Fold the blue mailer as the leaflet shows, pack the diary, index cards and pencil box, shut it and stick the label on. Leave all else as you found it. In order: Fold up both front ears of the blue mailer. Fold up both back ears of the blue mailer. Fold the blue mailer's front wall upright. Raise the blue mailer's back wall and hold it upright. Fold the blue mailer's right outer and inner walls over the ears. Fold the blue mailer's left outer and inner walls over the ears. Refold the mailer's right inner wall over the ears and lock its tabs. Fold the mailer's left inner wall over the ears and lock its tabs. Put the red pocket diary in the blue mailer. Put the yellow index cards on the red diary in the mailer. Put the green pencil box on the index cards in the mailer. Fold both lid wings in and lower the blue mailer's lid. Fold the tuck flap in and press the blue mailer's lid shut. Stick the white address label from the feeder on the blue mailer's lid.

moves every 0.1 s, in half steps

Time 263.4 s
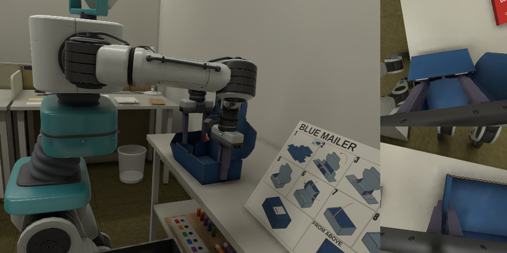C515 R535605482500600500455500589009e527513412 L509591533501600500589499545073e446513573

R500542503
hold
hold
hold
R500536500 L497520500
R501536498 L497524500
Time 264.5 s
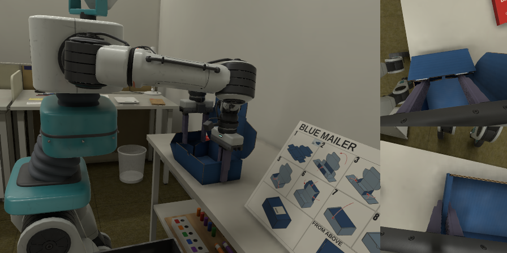C515 R535607482501600500455500589009e527514412 L509591533501600500589499545073e446513573

hold
hold
R501522498
R500508503498500503513
R500506503
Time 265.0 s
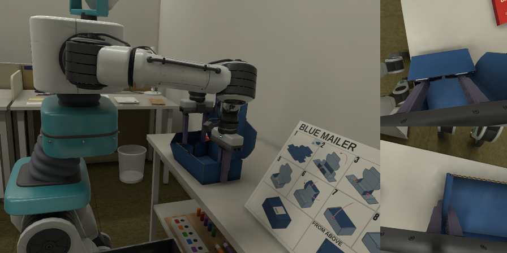C515 R535607482501600500455500589008e527514412 L509591533501600500589499545073e446513573

hold
hold
hold
hold
R500502500
R500502500
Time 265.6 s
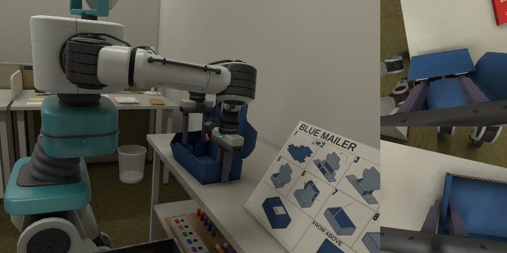C515 R535607483500600500455500589022e527515413 L509591533501600500589499545073e446513573

R500502500500500500500
hold
hold
hold
hold
R501496498506500487491
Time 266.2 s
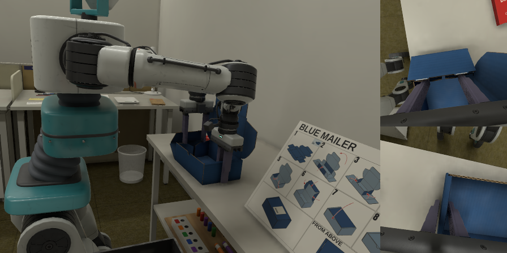C515 R535607483501600501455500589022e527515412 L509591533501600500589499545073e446513573

R498490499512500472500
R496486499516500467500
R496488499516500467500
R497490498516500470500
R497492498516500470500
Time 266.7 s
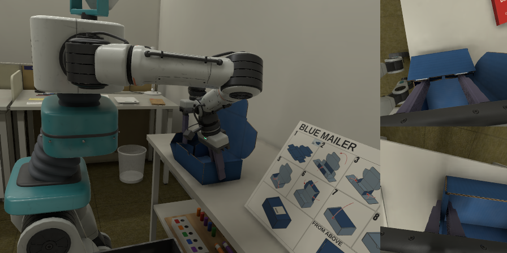C515 R533603482531594516455500589013e528510405 L509591533501600500589499545073e446513573

R497492498515500469500
R498494499515500469500
R498496499515500469500
R498500499514500470500
R499500502508500481500e499516509
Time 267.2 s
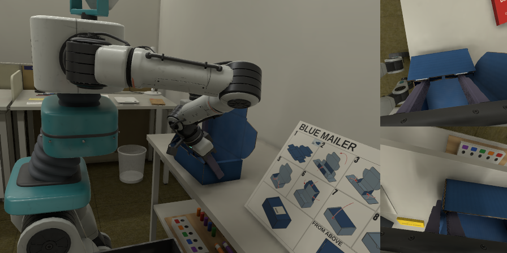C515 R532602481556578529455500589013e528514404 L509591533501600500589499545073e446513573

hold
R502502501500500500500
R502502501500500500493
R502502501500500500493
R502502501500500500493
R499502504499498502495
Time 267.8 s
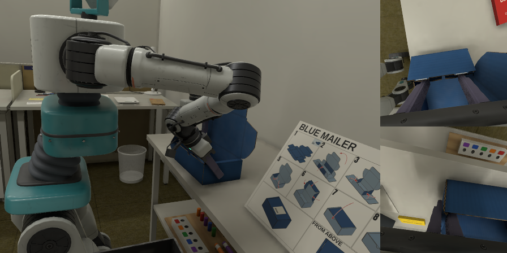C515 R532602481558577529455500589008e527515405 L509591533501600501589499545073e446513573

hold
hold
L497508500
L500492497
L509470484497500500500
L519452462494500498460
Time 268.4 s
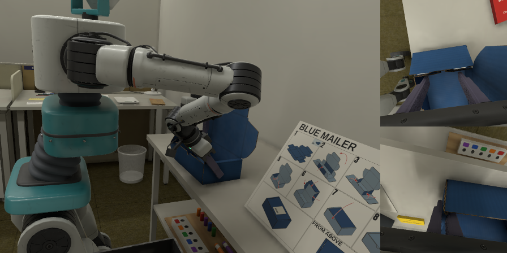C515 R532602482557577529455500589008e527515405 L511587530501600499589500545074e447512572

L535462434494500498460
L546480415494500498460
R500504500502500501500 L550492405492500497500e555500446
L551494404492500494460e553500442
L551496404492500494476e551502438
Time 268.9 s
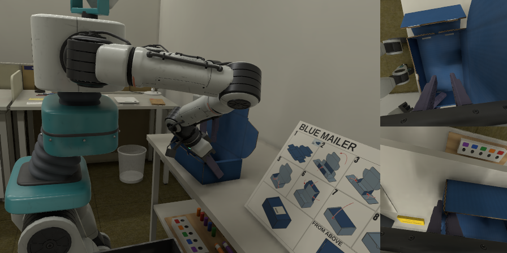C515 R532602482557577529455500589008e527515405 L523582506503600492589500545034e461511559

L550502405492500494500
L544510416493500495500
L536518428493500495500
L529522442
L522522459497498498500
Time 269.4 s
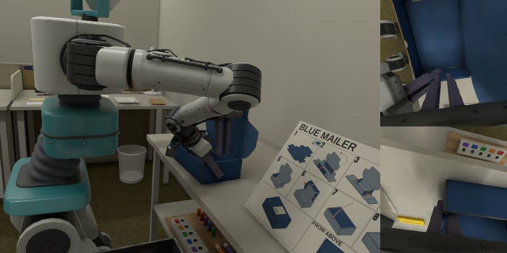C515 R532602482557577529455500589008e527515405 L533585487506599487589500545016e471514543

L513514478
L505504493498500499500
R501502498
hold
hold
hold
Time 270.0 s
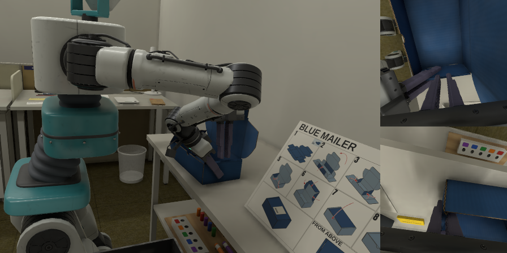C515 R532602482557577530454500589008e527515404 L535587484507599486589500545016e472516541

hold
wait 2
R500506500 L499510502
R502508501 L499520502
R502510501 L500524503
R502514501 L502522501
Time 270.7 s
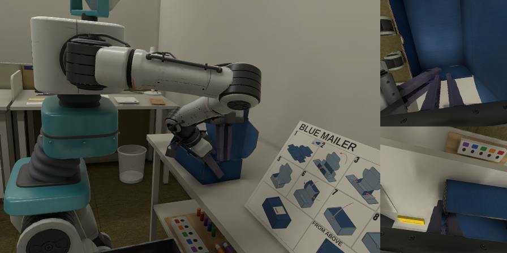C515 R532602482557576529455500589008e527515404 L534589484507599486589500545016e472517541

R503516502 L503526500500498500500
R503518502 L503532500
hold
R503518502
hold
hold
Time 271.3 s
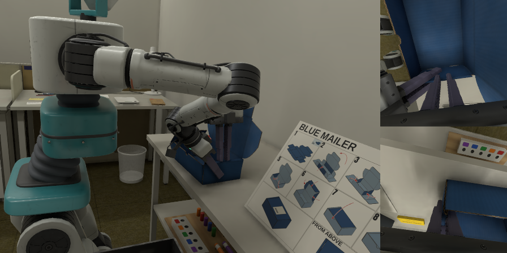C515 R532602482557576530455500589008e527515404 L534589484508599486589500546016e472518541

R503510502 L502514501
R500502503499500502500 L499494504502500501500
L489480526503500502500
L473468552506500502500
L461474573509500504500e476472551
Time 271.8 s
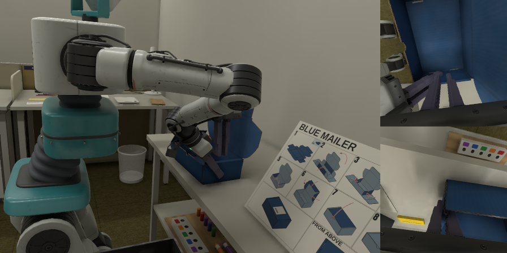C515 R533602482557576529455500589008e528515405 L532585490507599488589500546016e469515546

L455488588513500506540e468478556
L453498594513500506540e466486555
L452506596511500508540e463490552
R500502500 L453508594510500507540e457492553
L454508590507500505540
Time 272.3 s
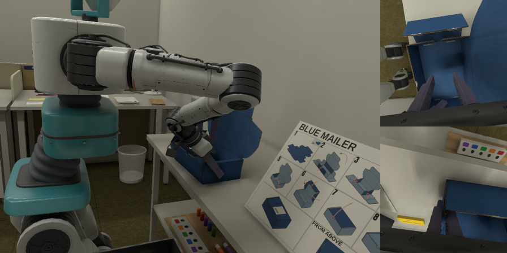C515 R533602482557577529455500589008e527515405 L519585515501600499589499546056e459511562

L457512582503500502537
L464514572
L471516558
L478514545
L487516525
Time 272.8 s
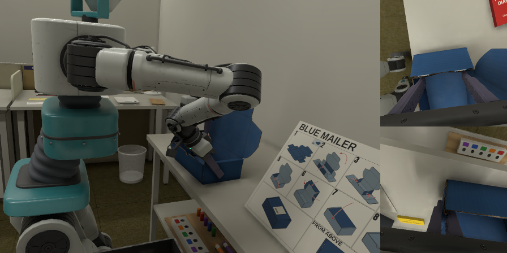C515 R533602482557577529455500589008e527515404 L509588534500600500589500546093e445513573

L496520509
L500520500
R500502500499500502510 L501516498500500500494
R501500498499500502506 L500518497
R506500499500500500500 L500518497500500500488
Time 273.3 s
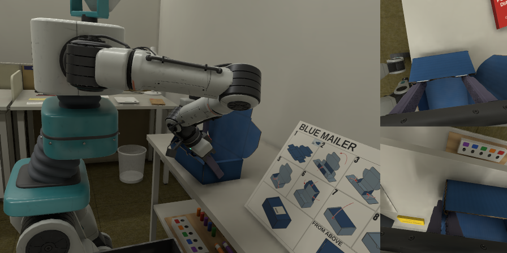C515 R533602482557577529455500589008e527516405 L509591535500600500589500545088e445514574

R527498510504500488500 L498518496
R554494524507500476500 L499518494500500500494
R572498534508498469500
R576502534506498470500e495494545 L498518496
R550504523505500482500e495482545 L496518495
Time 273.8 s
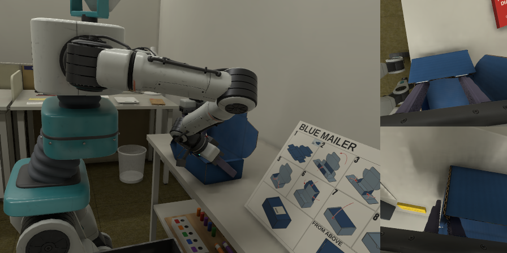C515 R546602488571562534454505589015e527517411 L509591534501600500589499546075e445514574

R520500509e498488520
hold
hold
R503500500498502499521
hold
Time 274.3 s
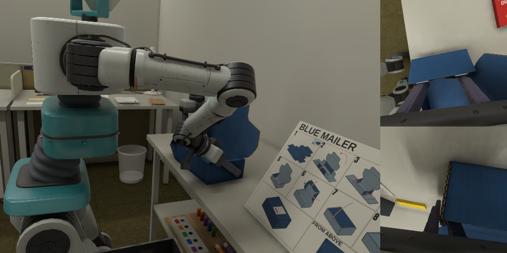C515 R548601489573559534454505589015e526516413 L509591534501600500589499546075e445514573

hold
R503500500500500500500
hold
R500502500
R502502501500502500500
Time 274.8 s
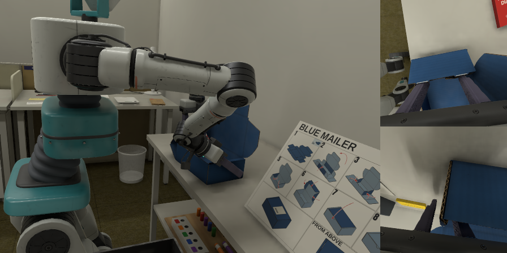C515 R549601489573559535454505589036e526516413 L509591534501600500589499546075e445514573

R509502501500512500500
R516502502498520499500
R516504499498514499500
R509508494501504498500
R506510495503500495500e497506508
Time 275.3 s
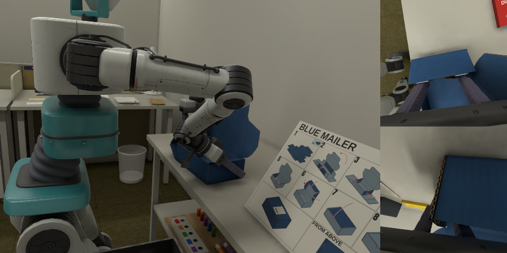C515 R551602489577558527463505593036e526518416 L509591534501600500589499546075e445514573

R504512501505500489500e493502527
R505514503505500486500e486488554
R506516502506500485500e482484563
R506518502e483496552
Re490516525
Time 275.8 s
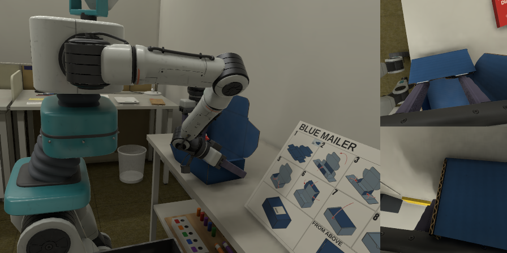C515 R552602489580552529463504593036e523511426 L509591534501600500589499546075e445514573

hold
R506520499504502488500
hold
hold
R507520497503504490500
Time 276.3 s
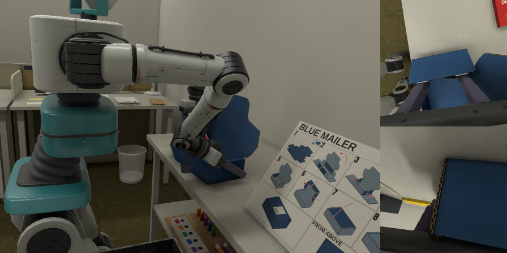C515 R552602489580552529463504593036e523511426 L509591534501600500589499546075e445514573

R509520494501506488500
hold
R508518496
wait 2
R508522496
R508526499 L496516499
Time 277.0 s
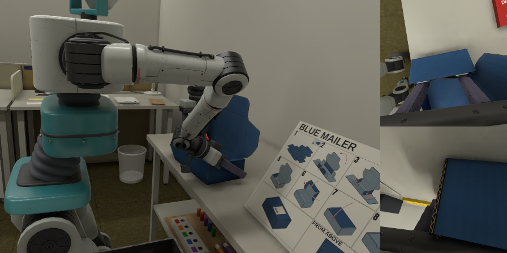C515 R552602489580552528464505593037e523511426 L509591534501600500589499546075e445514573

R510528500
R511532498
R511532498
R511530498504506488500
R511530498
